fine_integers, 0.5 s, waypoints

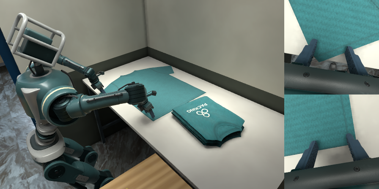R 529 -170 828, 34 1 -94, 0 -100 -1, 60. L 425 290 824, 34 0 -94, -2 -100 0, 60. Base. Camera -66 -1036 1640, 46 71 -53, 81 -58 -9
52909,-16977,82798,-30799,17,-5413,5989,42481,29025,82388,-30938,270,-5341,5997,0,0,0

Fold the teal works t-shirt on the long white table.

52904,-16984,81751,-30793,23,-5408,5989,42471,29030,81338,-30947,268,-5338,5997,-2,-9,0
